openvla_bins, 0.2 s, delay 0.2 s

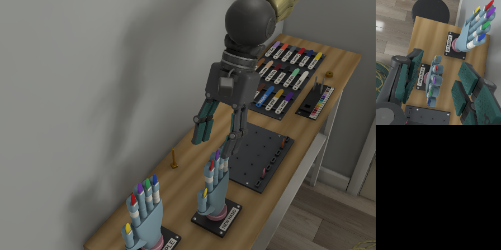R 55 31 752, -23 91 34, -80 -38 46, 54. Camera 791, -3 -74 -67

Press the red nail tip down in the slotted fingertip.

133 131 127 135 165 154 254
